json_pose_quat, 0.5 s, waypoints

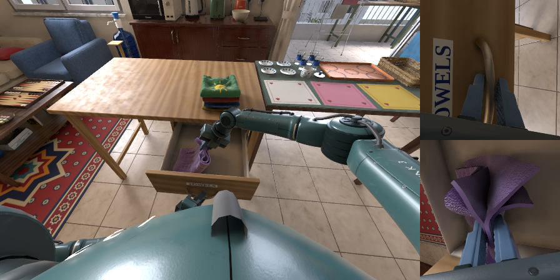R 521 67 753, 5 46 -88, 2 -89 -46, 11. L 344 57 668, 79 -39 -47, -43 20 -88, 16. Base. Head 5 48. Camera 108 7 1271, 67 6 -74, 9 -100 0
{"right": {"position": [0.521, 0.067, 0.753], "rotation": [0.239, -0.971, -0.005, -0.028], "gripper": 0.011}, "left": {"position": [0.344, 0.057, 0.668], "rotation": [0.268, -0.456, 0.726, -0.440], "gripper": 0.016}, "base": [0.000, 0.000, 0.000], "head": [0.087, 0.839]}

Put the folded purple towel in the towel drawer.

{"right": {"position": [0.521, 0.043, 0.735], "rotation": [0.252, -0.967, -0.002, -0.027], "gripper": 0.006}, "left": {"position": [0.339, 0.057, 0.667], "rotation": [0.267, -0.449, 0.734, -0.434], "gripper": 0.000}, "head": [0.085, 0.838]}
